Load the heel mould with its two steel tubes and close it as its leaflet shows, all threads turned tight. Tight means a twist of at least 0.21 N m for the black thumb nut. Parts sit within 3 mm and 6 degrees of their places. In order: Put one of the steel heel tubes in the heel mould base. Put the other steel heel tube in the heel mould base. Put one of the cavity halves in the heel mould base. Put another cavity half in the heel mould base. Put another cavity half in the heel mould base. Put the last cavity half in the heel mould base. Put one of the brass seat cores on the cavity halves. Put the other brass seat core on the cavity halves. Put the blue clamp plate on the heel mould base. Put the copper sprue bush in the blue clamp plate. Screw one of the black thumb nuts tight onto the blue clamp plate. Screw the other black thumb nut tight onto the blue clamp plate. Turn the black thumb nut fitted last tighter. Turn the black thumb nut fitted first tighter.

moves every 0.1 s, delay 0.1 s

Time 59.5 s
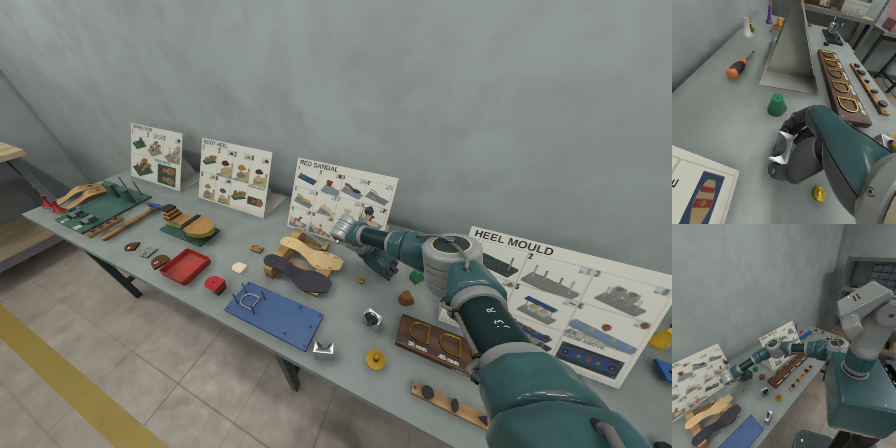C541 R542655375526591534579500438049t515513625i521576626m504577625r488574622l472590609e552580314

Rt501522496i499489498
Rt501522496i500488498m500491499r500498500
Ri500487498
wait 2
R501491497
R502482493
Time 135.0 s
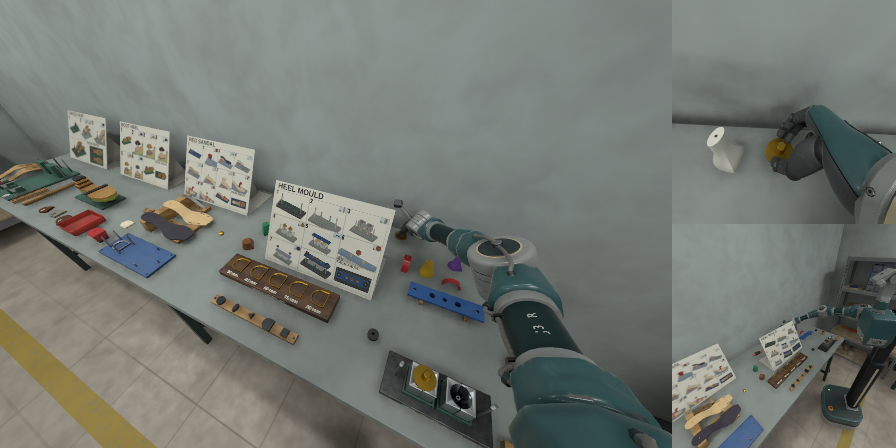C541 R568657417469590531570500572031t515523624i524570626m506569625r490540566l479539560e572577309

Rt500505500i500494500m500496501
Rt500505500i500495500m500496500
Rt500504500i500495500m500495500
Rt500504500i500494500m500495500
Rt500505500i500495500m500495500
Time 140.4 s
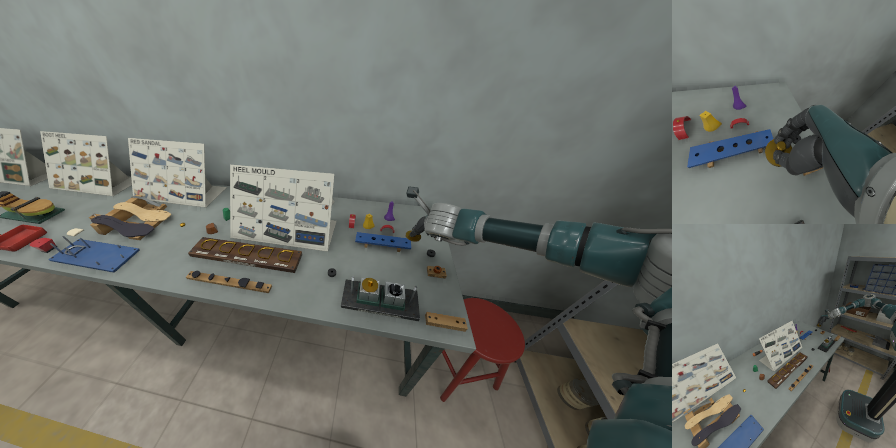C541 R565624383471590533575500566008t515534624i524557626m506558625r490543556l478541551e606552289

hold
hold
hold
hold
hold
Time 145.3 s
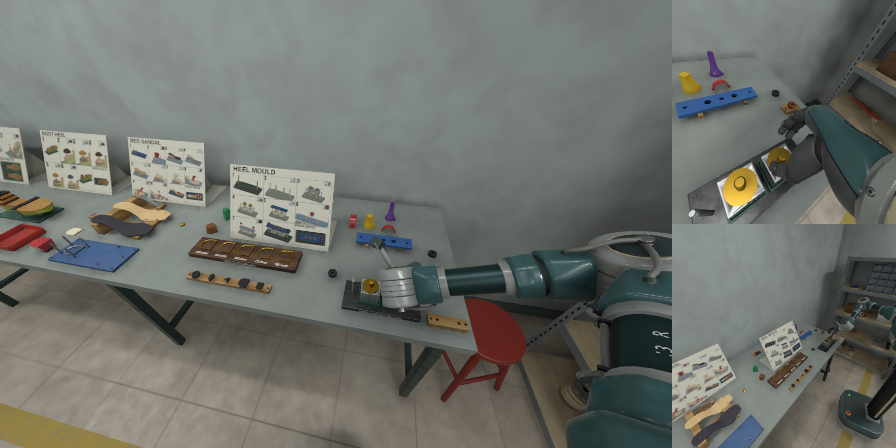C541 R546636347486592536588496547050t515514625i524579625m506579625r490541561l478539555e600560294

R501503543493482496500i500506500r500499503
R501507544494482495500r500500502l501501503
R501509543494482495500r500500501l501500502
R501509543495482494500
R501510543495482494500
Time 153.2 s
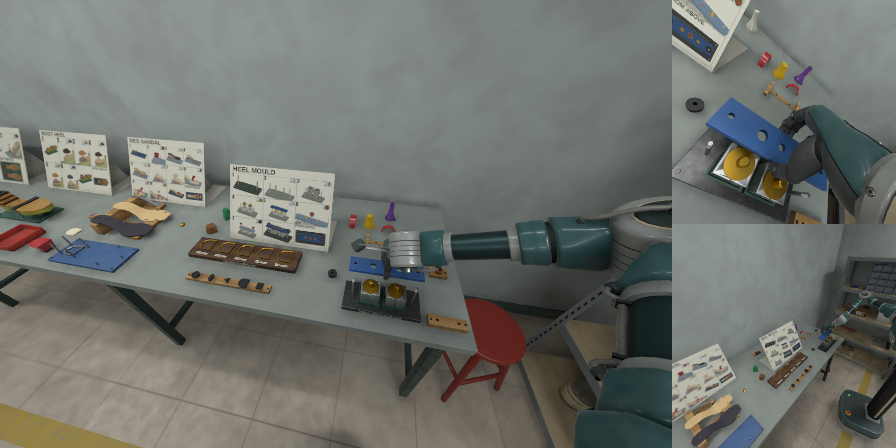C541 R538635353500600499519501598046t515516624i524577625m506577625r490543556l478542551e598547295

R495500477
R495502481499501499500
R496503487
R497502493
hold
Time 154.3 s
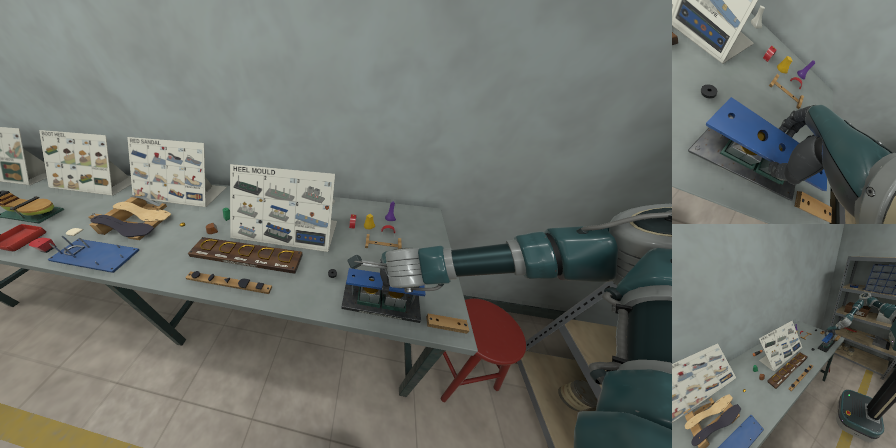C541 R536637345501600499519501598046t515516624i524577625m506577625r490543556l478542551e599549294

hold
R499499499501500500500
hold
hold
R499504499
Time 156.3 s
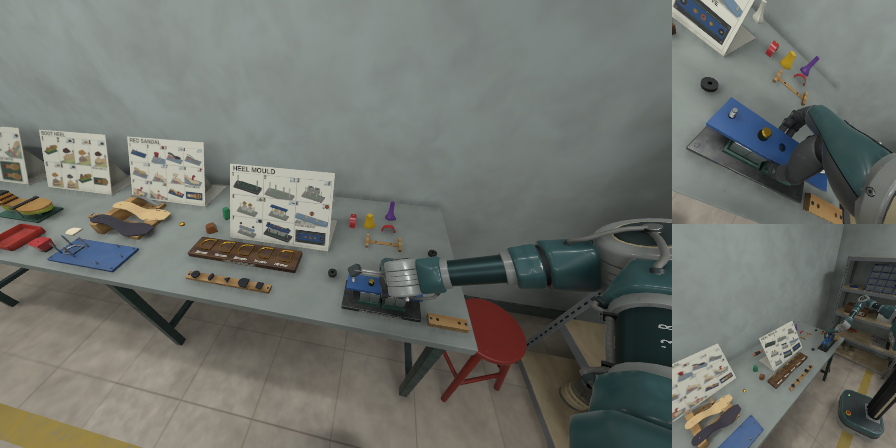C541 R536644345501600500519500598052t515513624i524580625m506580625r490543556l478542551e599555295

R500483499500501500500t500493500i500507500m500507500r500498506l501498505
R506473501500506502500t500497500r500499504
R513466503501510504500
R520467505502512505500r500498503l500500502
R523472507502512505500r500498503e515488481
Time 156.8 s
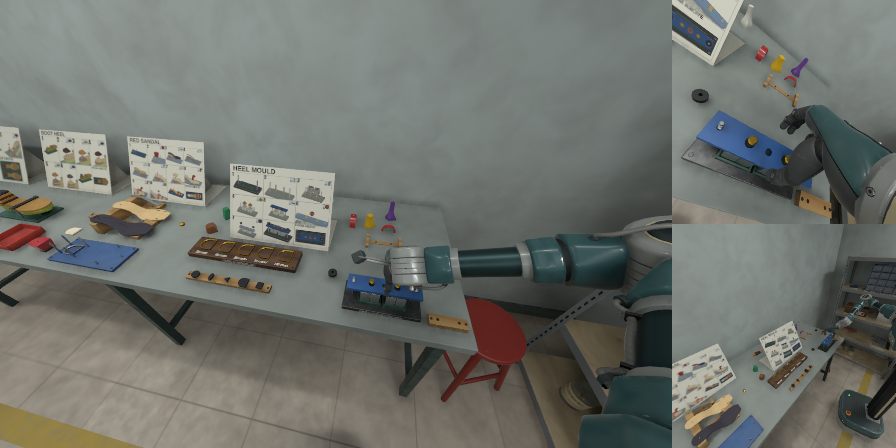C541 R539633345498600501526500596068t515505624i524588625m506588625r490541561l479539556e603551291

R520480506501510504500r500499503l500500502e511491485
R513486504501506502500r500500502l500500502e508496489
R506493502500503501500
R501497500500501500500r500501502l500500502
R499499499
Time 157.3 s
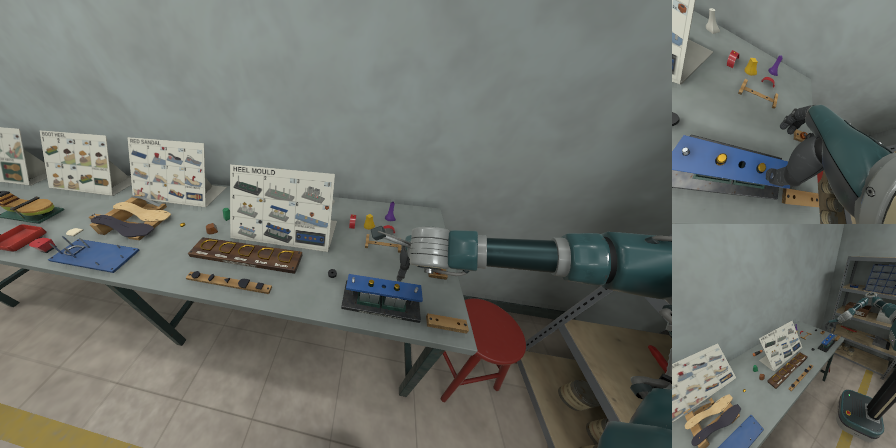C541 R547624349492600503540500591068t515505624i524588625m506588625r490539565l478539559e608548284

hold
hold
Rt500499500i499503501m500495499l501500500
Rt500493501i496509501m499478491
Rt500487500i494511500m499460469
Rt500485498i494512498m500464460
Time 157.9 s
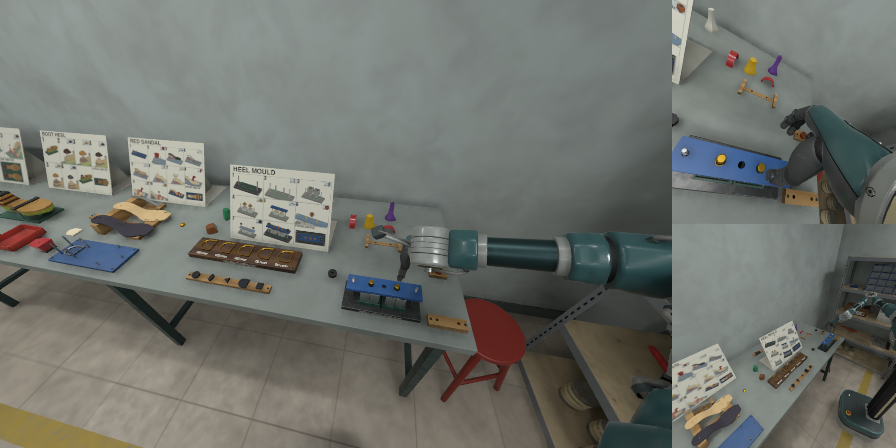C541 R547624349492600503541500591068t515503625i523592626m506580623r490540566l479539560e608548284

Ri495509498m501480461
Rm501494478
hold
hold
Rm500500499
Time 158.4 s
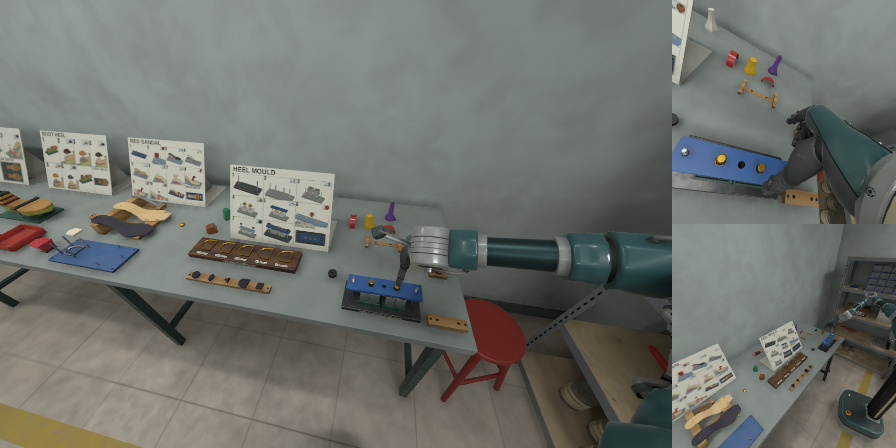C541 R547624349492600503541500591071t515489623i516605624m506544576r490540566l479539560e608548284

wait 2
R504502500501503501500t500504501i499495501
R510505502501506502500t500512502i499488502
R518509505502510504500t500517501i500484501
R522511507503513505500t500514501i500486501
R526513507504515505500t500511500i500489500
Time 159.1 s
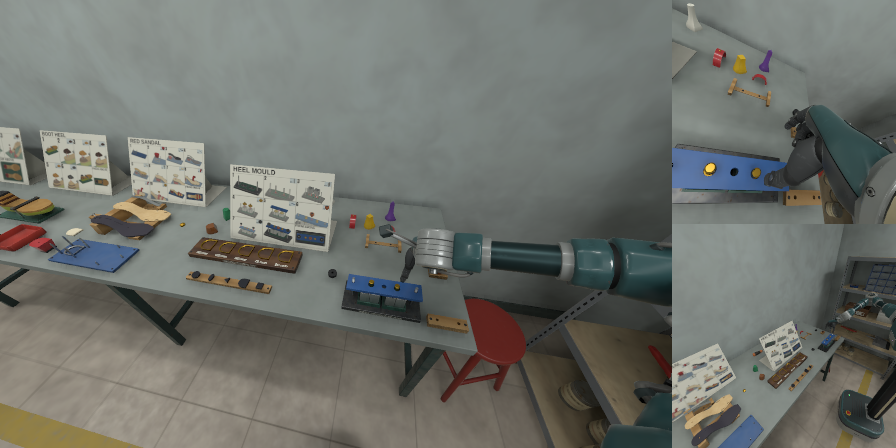C541 R552627350489599506548500588055t515499625i515594626m506544574r490540566l479539560e610550282

R527514508504516505500t500511500i500488500
R528515508504517505500t500513500i500489500
R527514508505517505500t500503500i500498500
R527514507505516504500t501513498i501488498m500500498r500500498l500500498
R527514507505516504500t500501500i500496500m501500500r499500500l500500499
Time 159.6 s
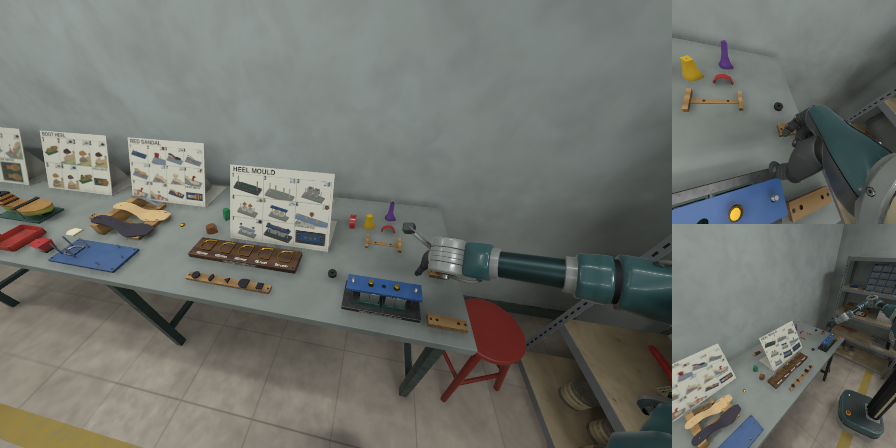C541 R567635356483597518574500568030t515515625i515578626m506544574r490540566l479539560e613555278

R527515507506516504500t500503500i500497500m500500501r499500500
R527515508506516504500t500506499i500493499m499500500r499500500e500506500
R527514508506516503500t500501500i500501500m499500500r500500501l500500501e498505503
R526513508506517503500t500499500
R524513506506516502500
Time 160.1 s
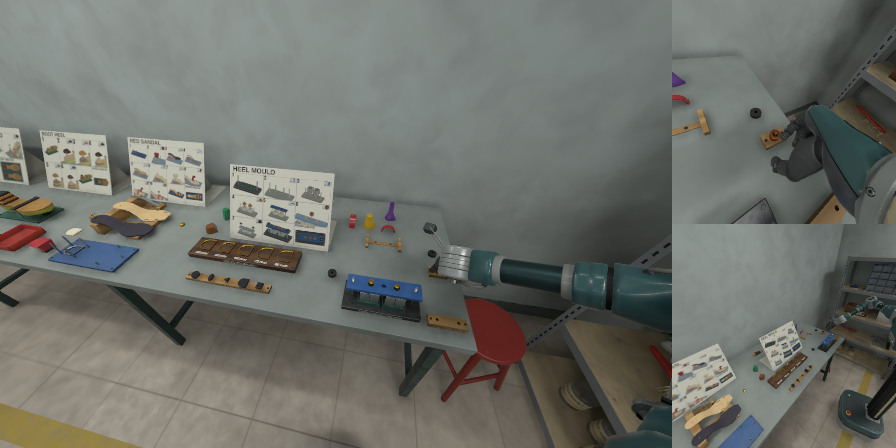C541 R582643361484593533590500543019t515523624i515571625m506543574r489540566l478539559e613558277

R522512506505514502500
R516510504504510501500
R511506502503507501500
R505502500502504500500
hold
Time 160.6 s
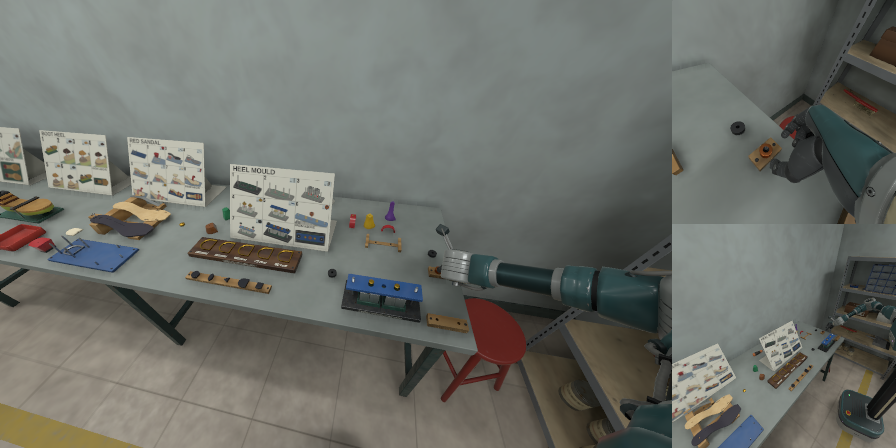C541 R592648364489590543597500524024t515520624i515574625m506543574r490540566l478539560e612561279

hold
R498505503
R497512508
R496517510
R496518511
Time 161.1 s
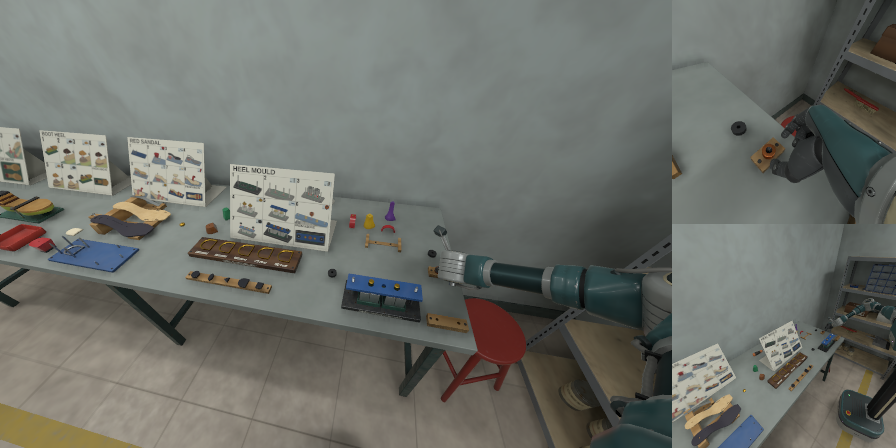C541 R592651366490590543597500524024t515520624i515574625m506543574r490540566l478539560e610563281

R497517509499500500500
R498513507
R498507503
hold
hold
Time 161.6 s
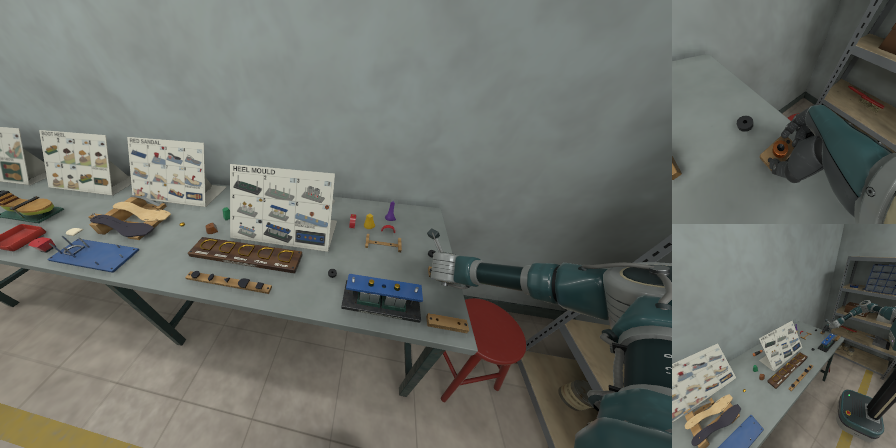C541 R591658370490590542597500524024t515520624i515574625m506543574r490540566l478539560e606567287

hold
R500501498t500504500i500495500
R501502498
hold
Rt499504500i499495500
R499503498t499504500i500495500
Rt499504500i500494500
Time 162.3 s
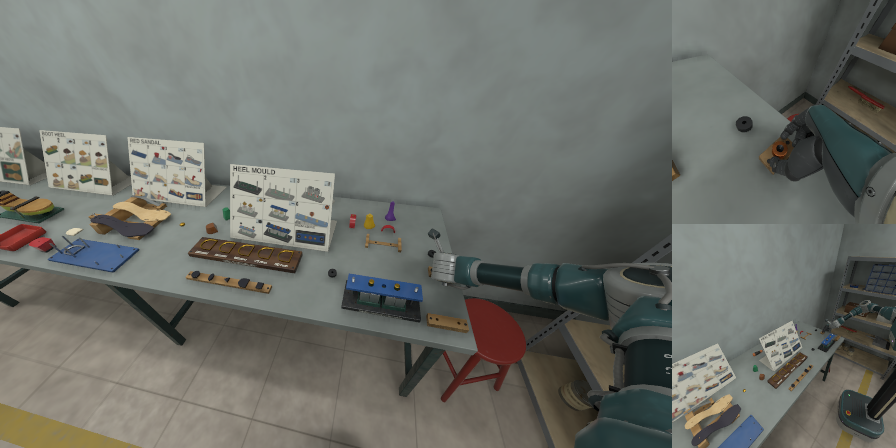C541 R592658370490590542597500523019t516523624i515571626m506543574r490540566l478539560e606567287

Rt499504500i500493500
R498503498t499500500i500493499
Ri500492499
Ri500491499
Rt499500500i500498500
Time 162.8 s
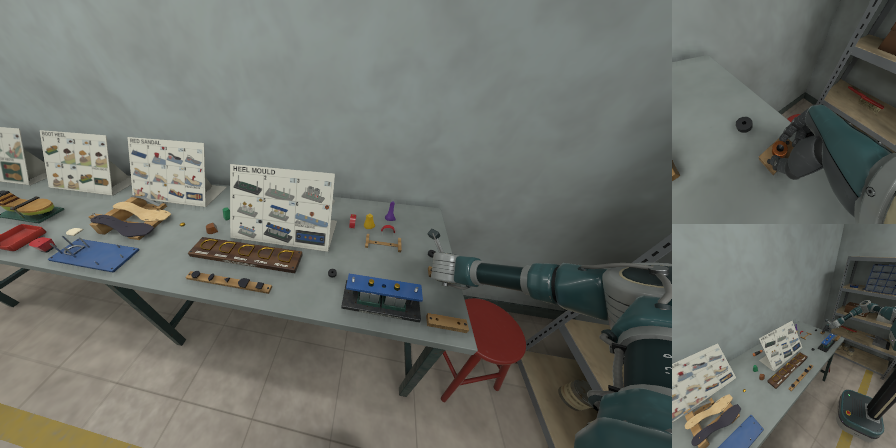C541 R592658371490590543597500523013t516525624i516564626m506543574r490540566l478539560e606567287

Rt499506499i500495498r500500499l501500499
Rt500511498i501492497m501500497r500500497l501500497
Rt500513497i501489496
Rt500511497m500500497r500500497
Rt500511497i502489497m500500497r500500497l501500497
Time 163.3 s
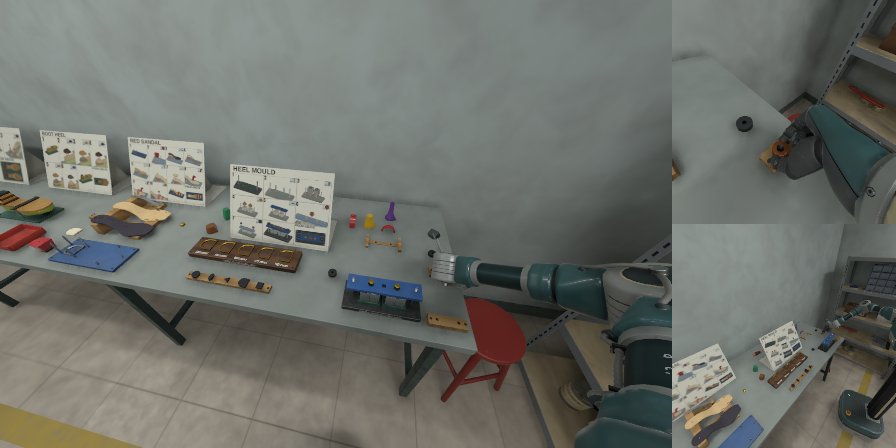C541 R591658371490590542597500524012t516526624i515563625m507544572r490540564l479539557e606567287

R500501498m500500497
R499492498m500500497r500500497
R498481498500499500500m500500497r500501497l500500498
R490466495501497500500t500510498i501491497m500500497l500500498e509483491
R482458489500495500500t500506499i500494498m500500497r500501497l500501498
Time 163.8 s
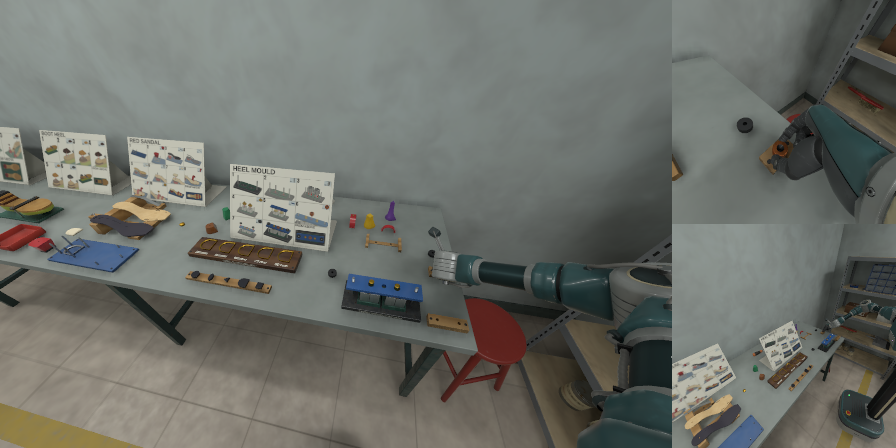C541 R591657370490590542597500524012t516527624i516562625m507544568r490540561l479539555e607565285

R469461484500494500500t500507499i500493498r500501498
R460470481499494500500t500509498i501492498m500501498
R454479479499495499500t501510498i502491498m500501498r500501499l500501499
R451484477499495500500t501511497i502489497r500501499
R450487476500494500500l500501499e492497511
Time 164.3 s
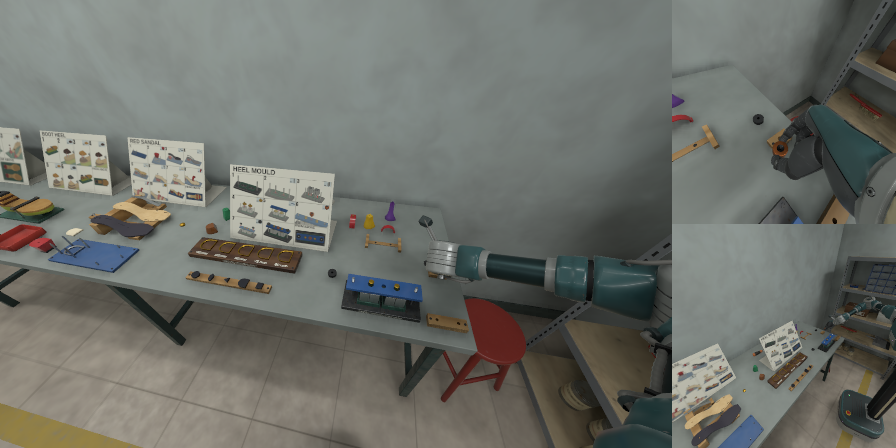C541 R575638362486590540594500533012t515526624i516563625m507545564r490541557l479541552e610559282

R451489476500494500500t501512497r500501499e490496514
R450490476499494500500e487498517
R450492476499494500500e483500520
R452496478499494500500
R457502480499495500500
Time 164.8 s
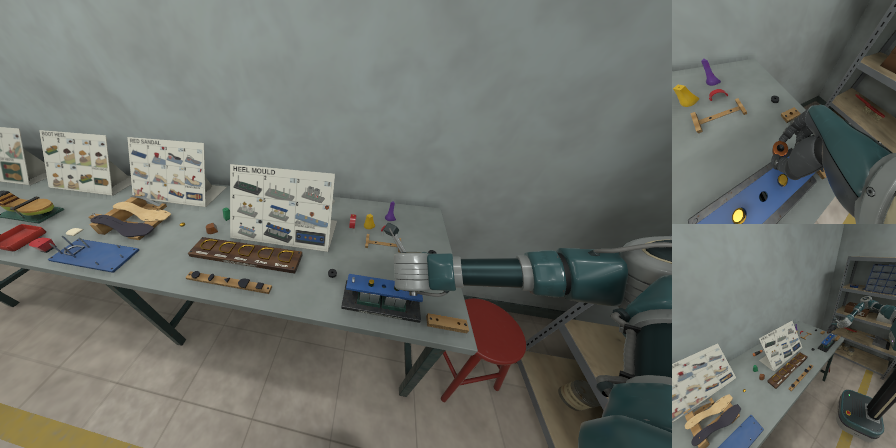C541 R551633351482591538591500542012t515527624i516563625m507545563r490543556l478541551e603557291

R472510486500497501500
R487515493500498501500
R497511497
hold
hold
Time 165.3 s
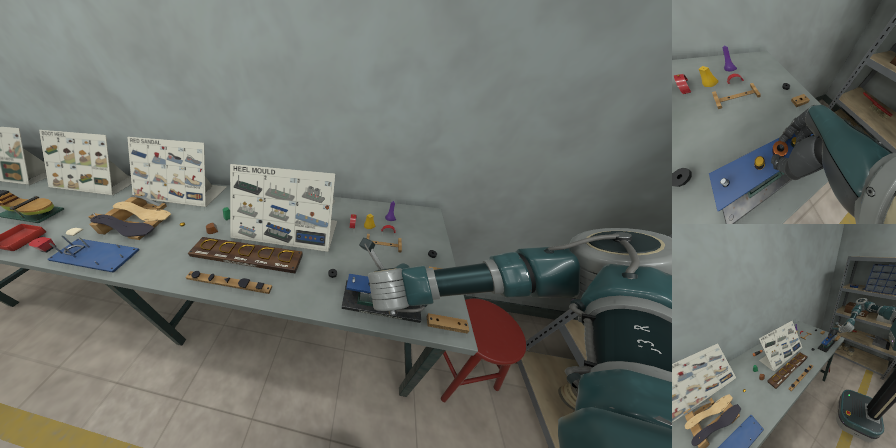C541 R536637344479591536588501548012t515527624i516563625m507545563r490543556l478541551e597561297

hold
R499500499502500499500
R499502499503500499500
R499503499503500499500
R500503499503500499500
R500504499
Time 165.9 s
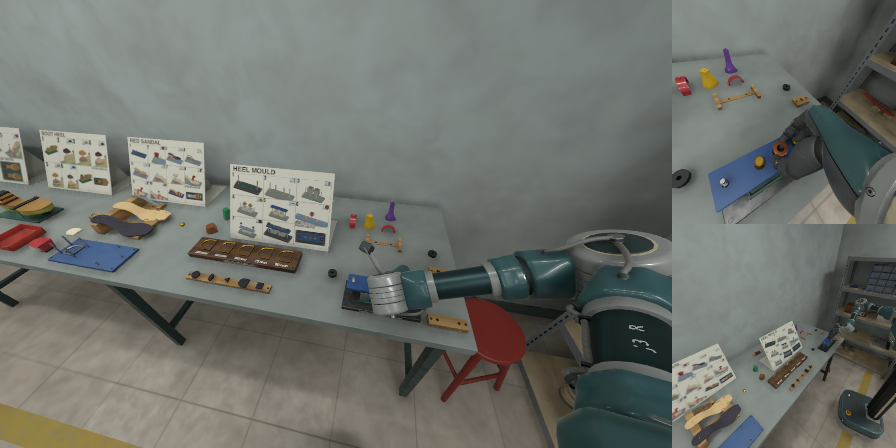C541 R536638344480590539588499548012t515527624i516563625m507545563r490543556l478541551e596562297

R499505498
R499505499
R499505499t502511498
hold
hold
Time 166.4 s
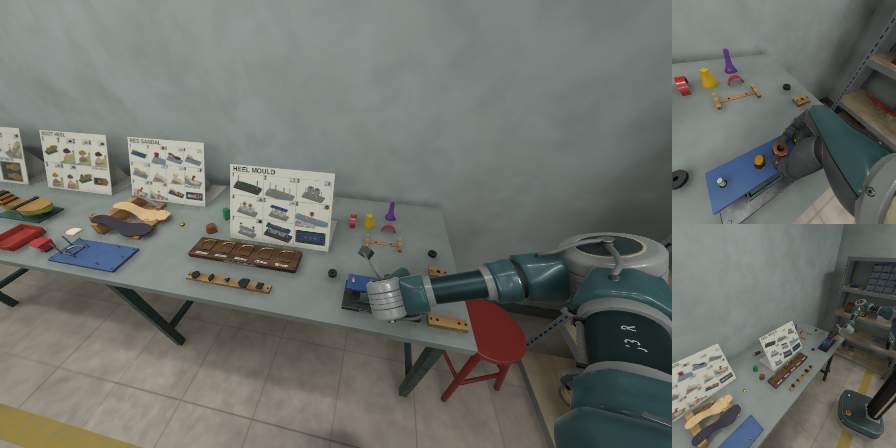C541 R537640344480589540588498548012t516527624i516563625m507545563r490543556l478541551e596564298

hold
Rt500508498i501491497
Rt500503499i500497499
R499499499t500499500i500501500
Rt500498500i500501500
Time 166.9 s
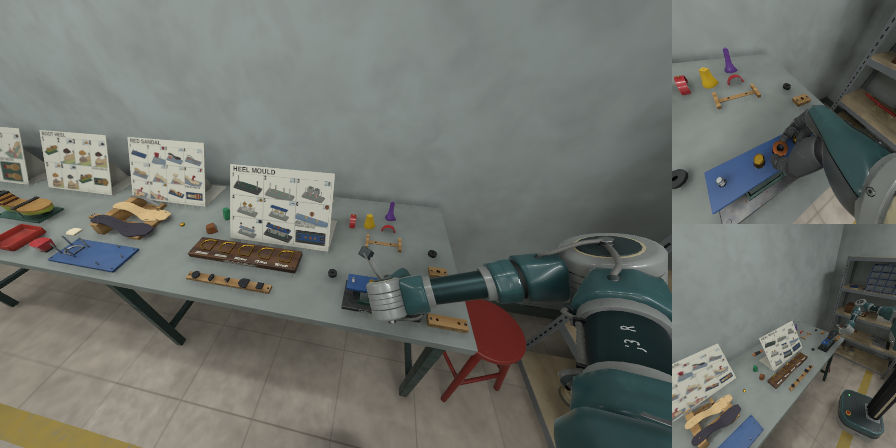C541 R537640344480589540588498548012t517527624i516563625m507545563r490543556l478541551e596564298

Rt500498500i500501500
R499498499t500498500i500502500
R499491499t500495500i500507500m500500502r500499501l500499501
R498483499500499499500t499494500i500508500m500499505r500499504l501498503
R496476502498494498500t499496500m500500506l501498505
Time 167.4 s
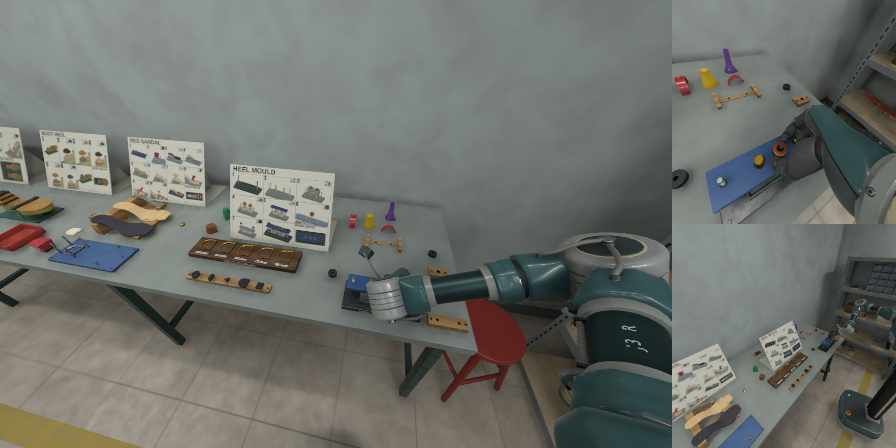C541 R537639344480589540588498548017t517524624i515567626m507545563r490542556l478541551e596563298

R492472505496490498500m500500506r500499507l500500504
R486474509496488497500t499500500m500500506l500500503
R482479511496488497500r500499505
R484485509497490498500m500499503l500500502e495485504
R488489506498493499500l500500502e496488503
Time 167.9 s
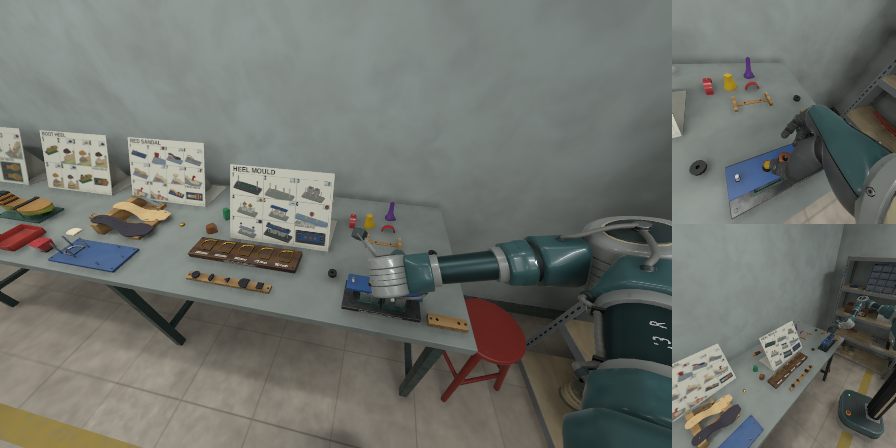C541 R531627348478592531578498562024t515520624i515573626m507544573r490540565l478540557e596555298

R494493502e498495501
hold
Rl501500501
hold
hold
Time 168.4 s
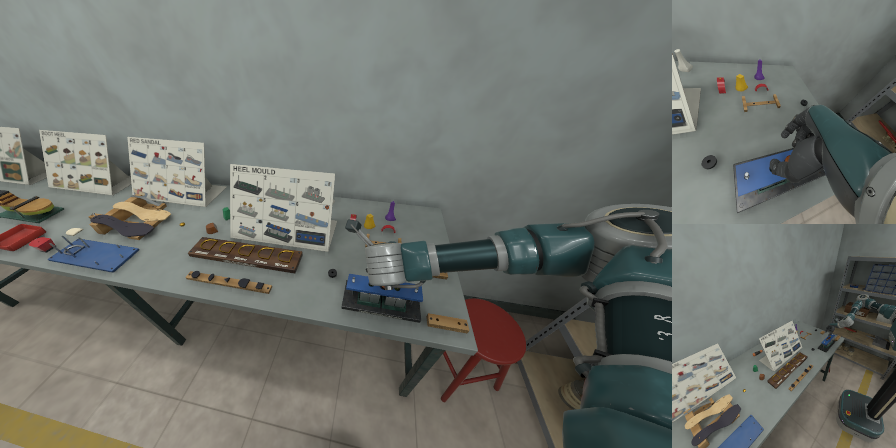C541 R529624349477593528574498567024t515520624i515574626m507543574r490540566l479540559e595552298

R499500499t500497501i500505501m499500505
Rt500487502i502515502m499502521
R499500499500500499500t500476501i504524501m498522542
Rt500473498i506522498m500555544
Rt500481497i506517497m501554529l500499500
Ri505510498m502541509
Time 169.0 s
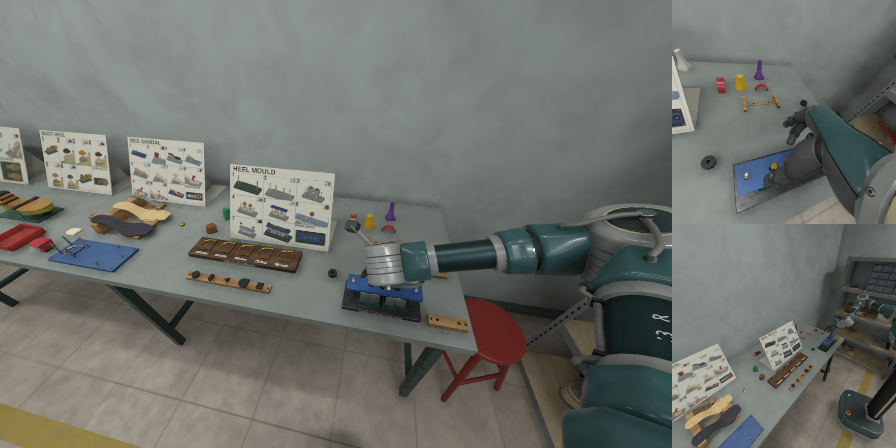C541 R529624349478593528574498567068t515498626i519596627m504564617r490540566l479540559e595552299

Rm501518500
hold
R498499499t500502501i500497501m500497500
R494500502499497499500t500508501i500492501m500490500
R489502506498494498500t500511501i500489500m500489500
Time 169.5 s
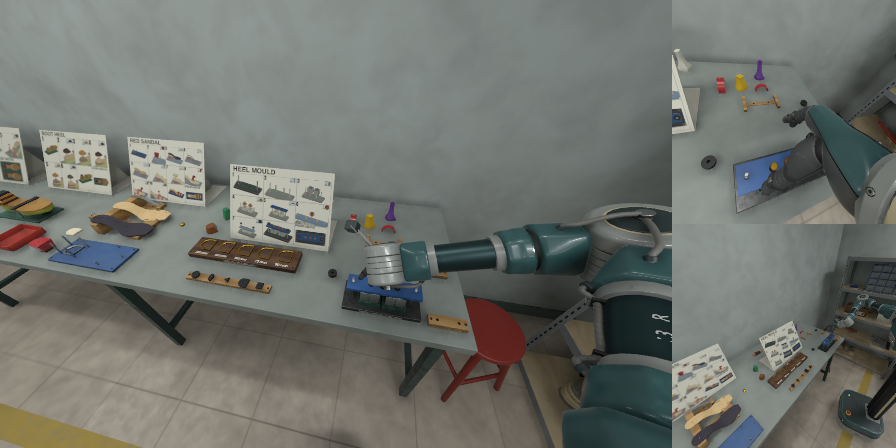C541 R528624349478593528574498567096t515489623i524602625m506603626r490540566l479539559e595552299

R482503511498490497500t500513501m500489500
R477504514497487497500i500496498m500488500
R474504516496485496500i500494499m500488500
R472505517496484495500t500503498i500489500m500488500
R471505518497484494500t500507499i500488500m500495500
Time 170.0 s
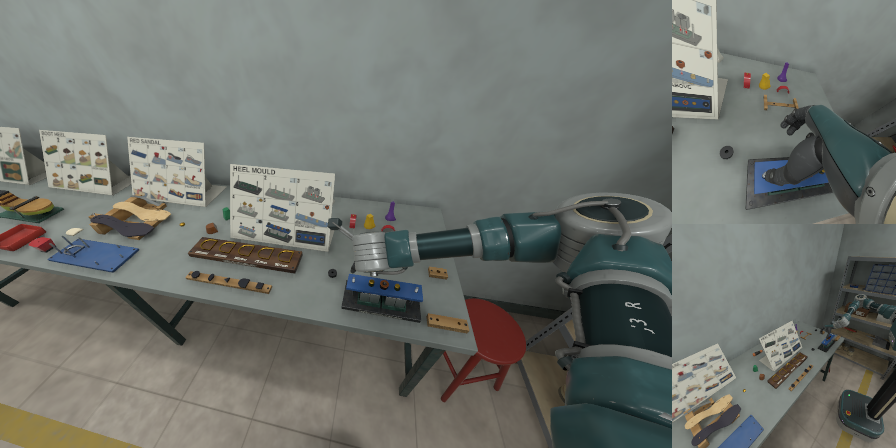C541 R518627356478596517558498582068t515504625i524589625m506584626r490540566l479539559e589551304

R471505518497484494500t500510500i500494500m500495500
R472507517497484494500t500510500i500495500
R473511516498484494500t500503500m500496499
R476517514498484494500t501512498i499491499m500491498r500500498l500501498
R479521512498483494500t500502500i500499500m500499500r499500500l500501500
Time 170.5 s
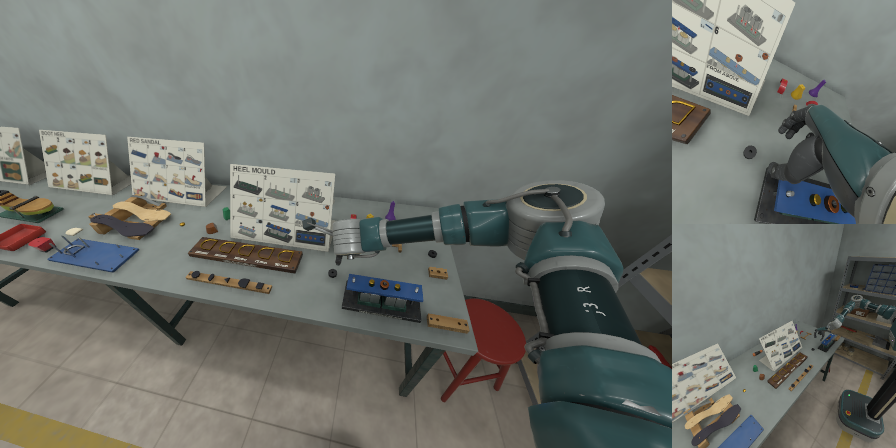C541 R504632365486599506531499595047t515515625i524578625m506576625r490540566l479539559e576551311

R483525509499483494500t500509499i500496500m500497500r500500499
R487528506499484493500t499497501i501503501m500504501r500500501l500500501
R491529504500485494500
R494527502500487495500i500503500
R497521500500490496500t500498500
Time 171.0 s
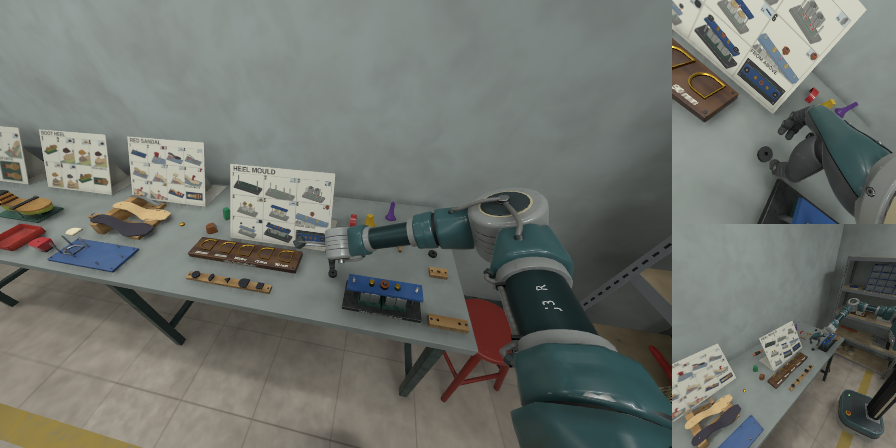C541 R497646370496600500501500600043t515518625i524576626m506576625r490540566l479540559e566557315

R499513499501493497500m500501500
R499506499
hold
R499500499500500500500
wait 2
R499505499
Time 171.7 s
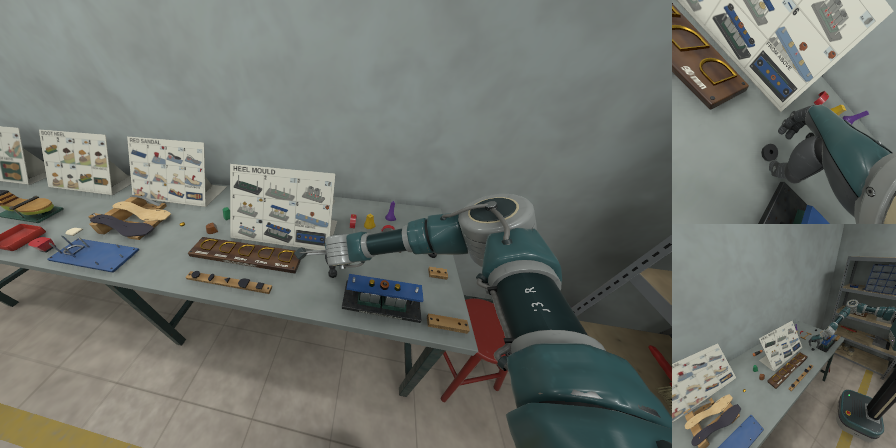C541 R497651370500600500493500600045t515517624i524577625m506577625r490540566l479539559e564560315

R500511499
R500518499
R500519499500500499500e493510501
R500517499
R499512499500500500500
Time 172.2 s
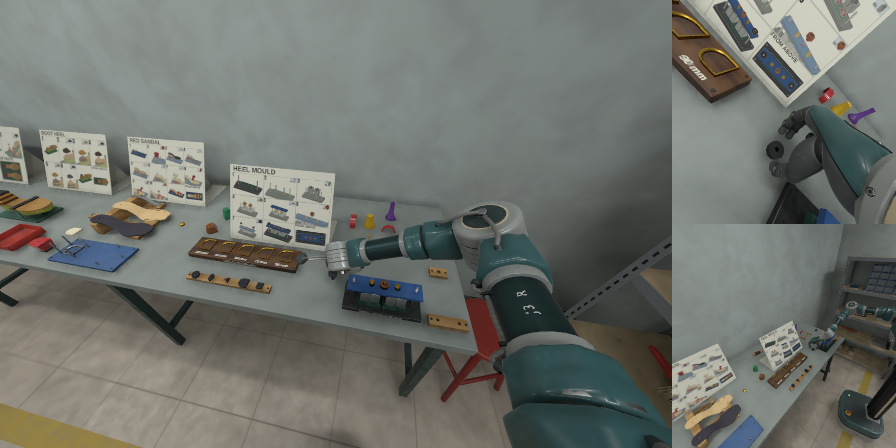C541 R497658370500600500493500600045t515517624i524577625m506577625r490540566l479539559e562564315

R500507499
hold
hold
hold
Rt500503500i500497500m500497500
R499500500t500505500i500495500m500495500
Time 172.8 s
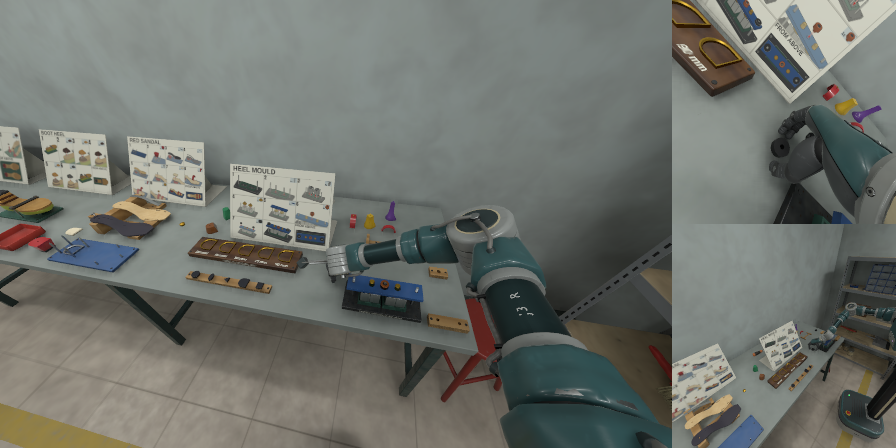C541 R498661370500600500493500600045t515517624i524577625m506577625r490540566l479539559e562566315

Rt500505500i500495500m500495500
R499500499t500505500i500495500m500495500
Rt500504500i500495500m500495500
Rt500504500i500495500m500495500
Rt500505500i500495500m500495500
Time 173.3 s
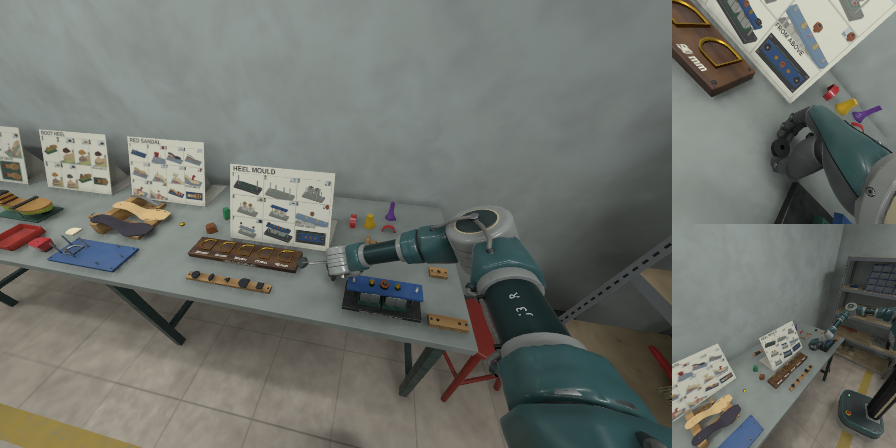C541 R497662370500600500493500600030t515524625i524569625m506569625r490540566l479539559e561566315

Rt500505500i500495500m500495500
Rt500500499i500497500m500499500
Rt500507498i500497499m500497498r500500499
Rt501514496i499495498m500494497r500500497l500500498
Rt502520495i499493498m500492497l501500497
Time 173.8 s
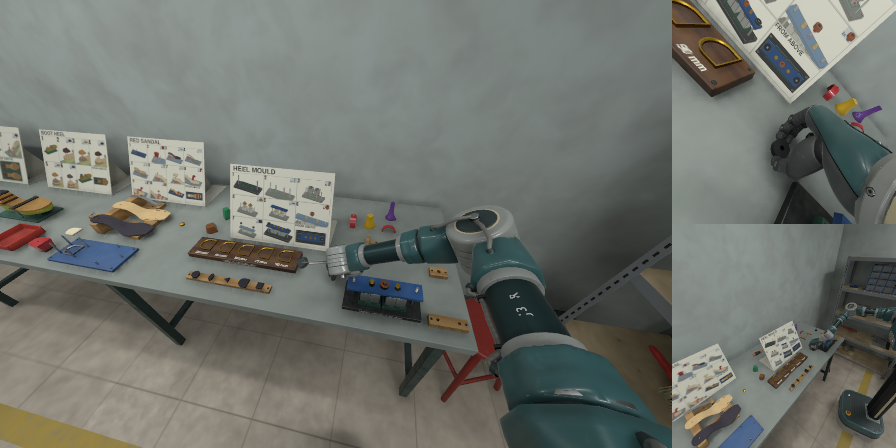C541 R498662370500600500493500600026t515525624i524565626m506566625r490540565l479539559e562566315

Rt502518495r500500497
Ri499492498r500500497l501501498
Rt501516496m500491497r500500497l500500498
Rr500500497l500500498
R499498499
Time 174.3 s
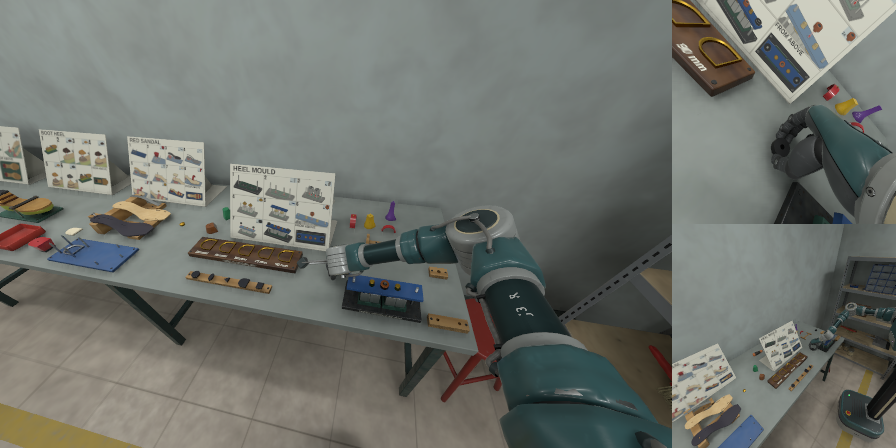C541 R498662370500600500493500600024t516528624i524566625m506566625r490540561l479540555e562566315

R499491499500499500500r500501497l500501498
R500482499500496500500
R501470498500491500500
R501462496500487500500r499501498l500501498
R503457493500485500500
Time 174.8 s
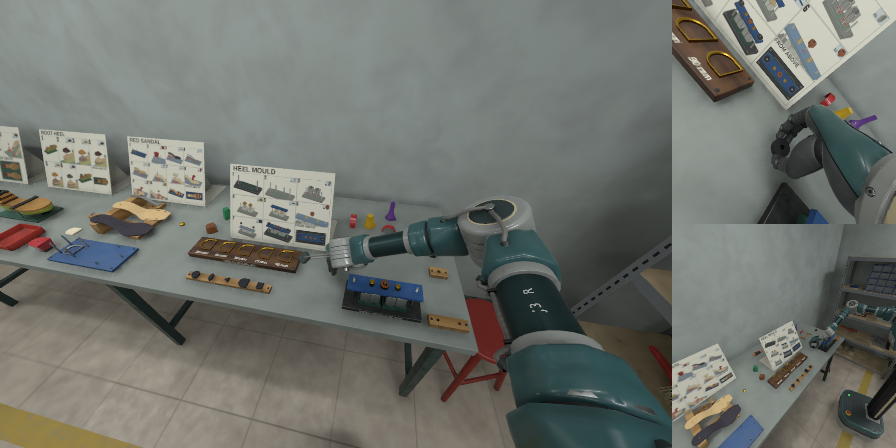C541 R498652370500600500484500599024t516527624i524565625m506566625r490541558l479541553e565561315

R506456490500483500500
R511458484499482500500r500502499
R516464477499483500500e536478481
R522473470499483500500
R525483466499483500500e541493474
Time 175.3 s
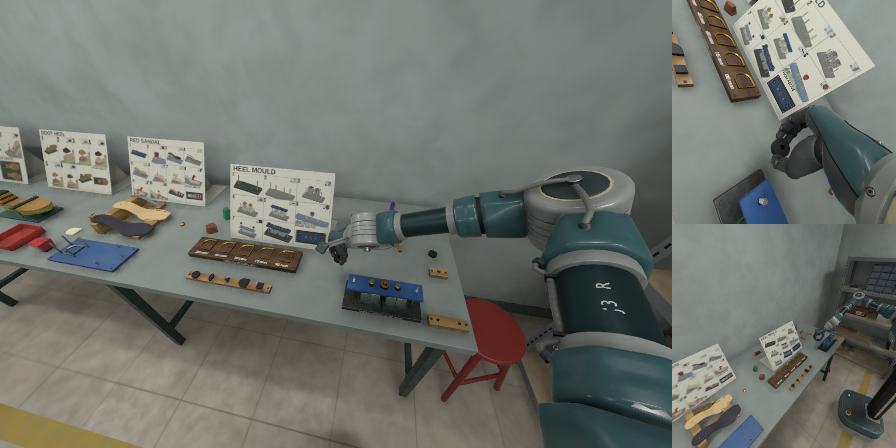C541 R504632362500600499455500589024t516527624i524565625m506566625r490543556l478542551e579545309

R524493467500484500500e538502474
R521503471500486500500e530505478
R512510483499490500500e513505490
R503514493499495499500
R499511498
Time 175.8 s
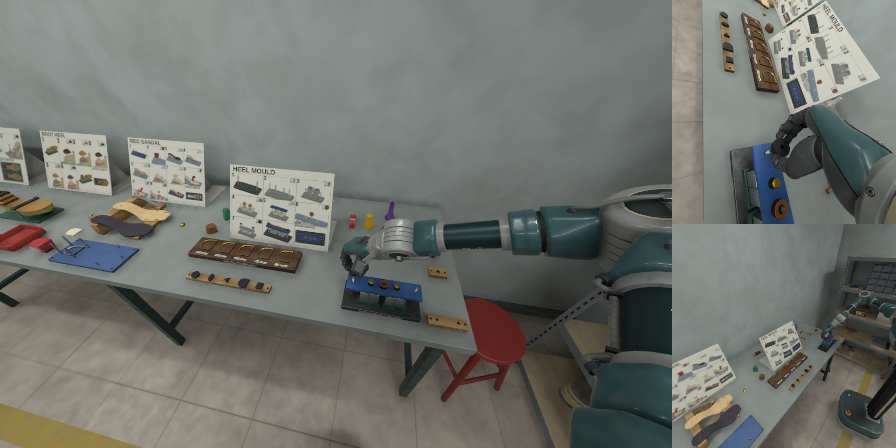C541 R513631349499600499435500576024t516527624i524565625m506566625r490543556l478542551e595545298

hold
hold
hold
R499503498501500501500
R499507497502500502500
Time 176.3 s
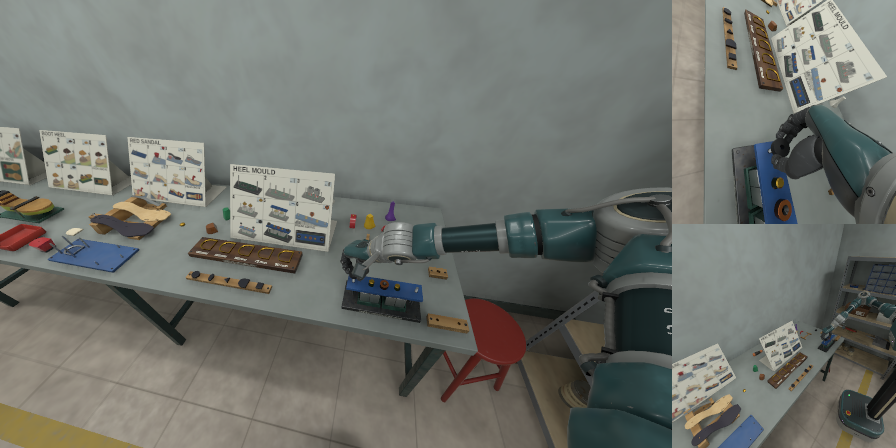C541 R514633349500600499434501575024t516527624i524565625m506566625r490543556l478542551e595546298

R499508497
R500506498
R499503499
hold
hold
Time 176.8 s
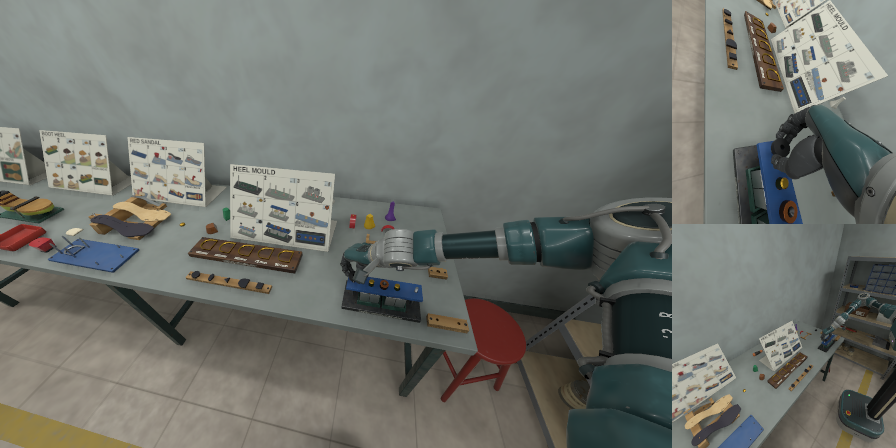C541 R514636349498600501434498575024t516527624i524565625m506566625r490543556l478542551e596549298

R499497498
R499493498
hold
R500497499
hold
